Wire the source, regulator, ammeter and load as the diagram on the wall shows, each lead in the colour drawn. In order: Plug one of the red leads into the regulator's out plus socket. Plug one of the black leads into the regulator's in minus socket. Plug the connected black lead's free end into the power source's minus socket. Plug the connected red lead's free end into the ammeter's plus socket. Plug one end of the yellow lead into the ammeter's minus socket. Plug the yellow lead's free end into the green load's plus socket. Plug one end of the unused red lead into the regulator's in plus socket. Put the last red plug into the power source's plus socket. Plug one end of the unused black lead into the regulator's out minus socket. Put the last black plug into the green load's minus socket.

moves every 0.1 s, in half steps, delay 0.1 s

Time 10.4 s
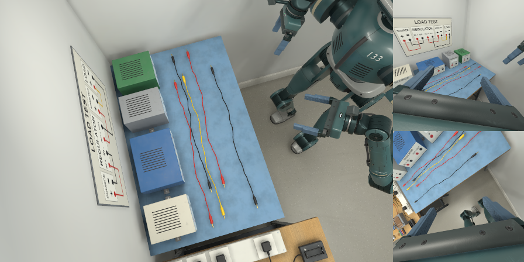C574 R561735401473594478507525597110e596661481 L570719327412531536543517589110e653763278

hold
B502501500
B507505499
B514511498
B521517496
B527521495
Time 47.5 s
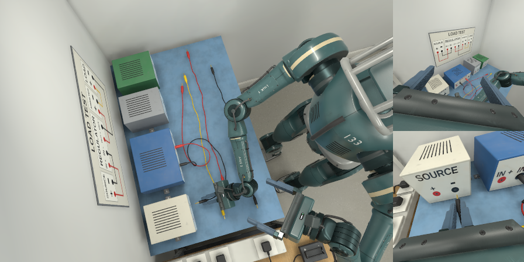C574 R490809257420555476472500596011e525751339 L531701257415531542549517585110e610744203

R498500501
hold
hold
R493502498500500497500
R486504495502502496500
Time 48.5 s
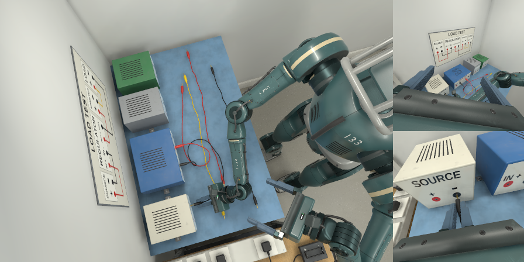C574 R485809255421557477472500596011e526750338 L531701257415531542549517585110e610744203

R494500499
hold
hold
R488500497500500500500
R481500494500500497500
R478498494
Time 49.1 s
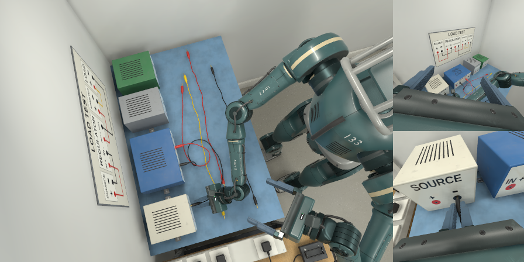C574 R483809254421558477472500596011e526749337 L531701257415531543549517585110e610744203

R474500492
R478500494
R479498496
hold
R482498496
R489498498
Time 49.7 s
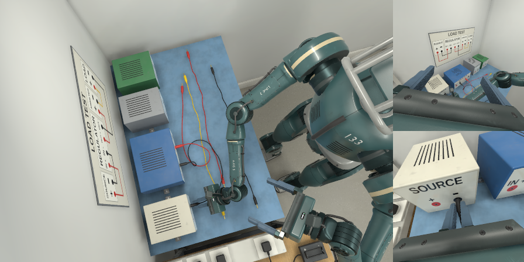C574 R482809254422559478472500596011e526749336 L531701257415531542549518585110e610744203

R498498501
R501498502
hold
hold
R501498502501500502511
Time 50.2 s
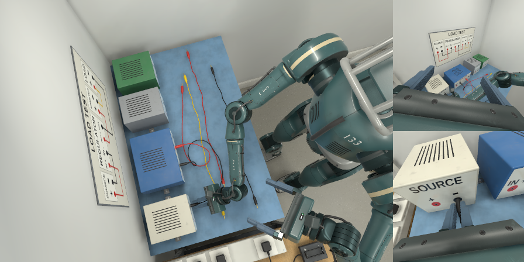C574 R482809254422558477472500596011e526749337 L531701257415531543549517585110e610744203

hold
hold
R500502500
R510492503500500500504e492492503
R526474511e482486513
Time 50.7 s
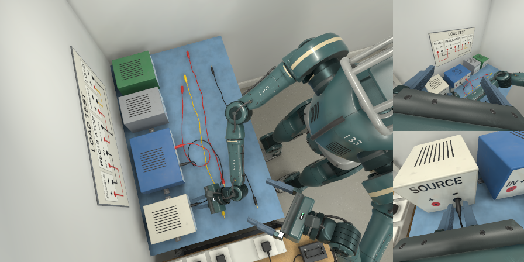C574 R483808255422558477472500596026e525749337 L531701257415531543549517585110e610745203

R527468532500508500510
R517478562500518500500
R503490588500526500500
R492500603500532500500
R487506612501534502500
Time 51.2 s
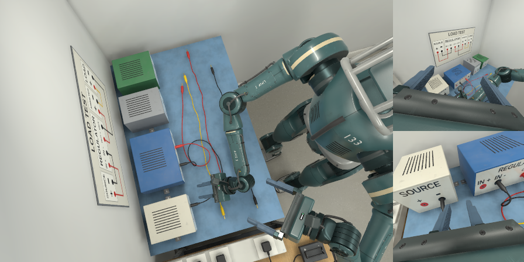C574 R487804273419558491489500599036e520748349 L531701257415531543549517585110e610745203

R487508612501534502500
R488508611501534502500
R487508612501536502500
R487508612500536500500e492502556
R488506611500534500500
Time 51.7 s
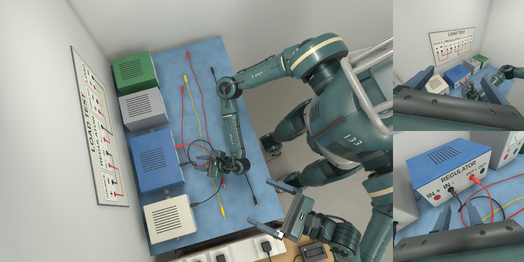C574 R483806304420558518522500598036e517751365 L531701257415531543549517585110e610745203

R490506610501534502500
R491508609501534502500
R490506610501534502500
R490506610500534500500
R491508609500534500500
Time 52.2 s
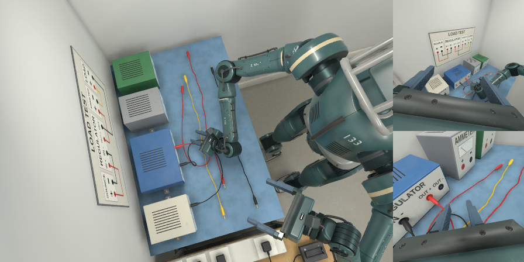C574 R480808335430557542552500585036e518751383 L531701257415531543549517585110e610745203

R491508609501534502500
R491506609501534502500
R491506609502534499500
R486504605502534499500e508482547
R479506603501534502500e504480539
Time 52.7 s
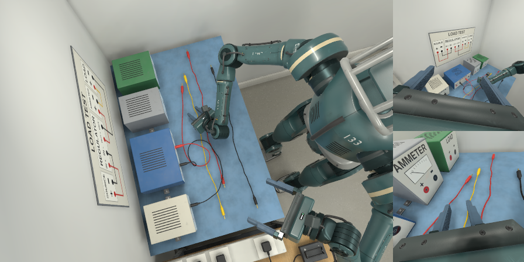C574 R477810365448557563577499564036e521748398 L531701257415531543549517585110e610745203

R465504596501534502500
R450502587500534500500
R450498570500528500500
R460498550500520500500
R476500528500512500500
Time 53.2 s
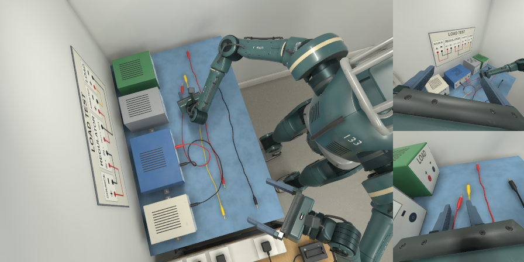C574 R465811386467557575592499540036e521745401 L531701257415531543549517585110e610745203

R490500510501506502500
R498500501
hold
hold
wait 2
Re512516503
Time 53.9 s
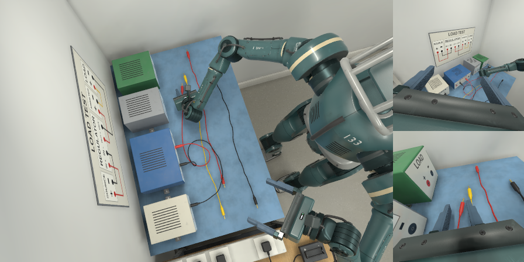C574 R464811388469557576593500538036e520745401 L531701257415531543549517585110e610745203

Re521528504
Re522530503
R499500498e521530502
Re522530499
Re523528498
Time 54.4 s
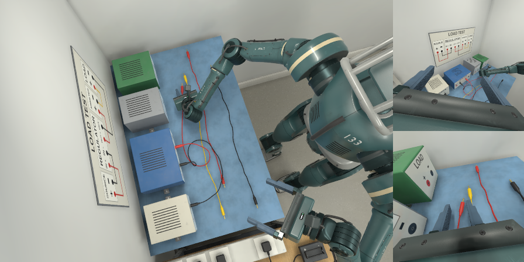C574 R464811388469557576593500538036e526753401 L531701257415531543549517585110e610745203

Re518522497
hold
hold
hold
R498522511500500500496
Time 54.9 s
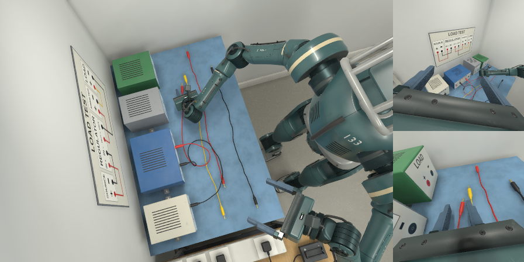C574 R464811388469557576593500538036e528756400 L531701257415531543549517585110e610745203

R495544524
R495550524
R496542515
R498526507
hold
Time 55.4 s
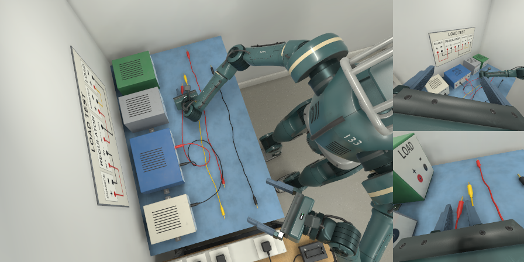C574 R463821392469557576593500538032e530759398 L531701257415531543549517585110e610744203

R498506501
hold
R498506501499500498468
hold
hold
hold
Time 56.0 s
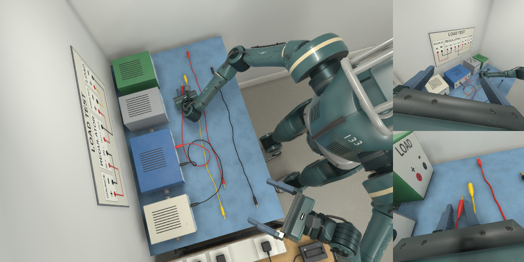C574 R462821392468557576593501538018e529759398 L531701257415531542549517586110e610745203

hold
hold
R505504504
hold
hold
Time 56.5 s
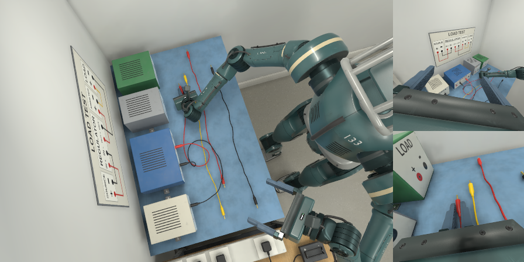C574 R462821392468557576593501538011e530759398 L531701257415531543549517585110e610745203

hold
R501498502499492498500
R500488500499482498500
R496478495499474498500
R496472491500468497500
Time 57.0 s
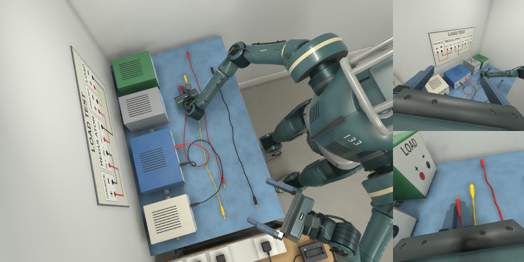C574 R462819392460557571587500549011e531757404 L531701257415531543549517585110e610745203

R498472484502466499500
R499476478500466500500
R500478477500466500500
R501478474499464498500
R504482472499464498500
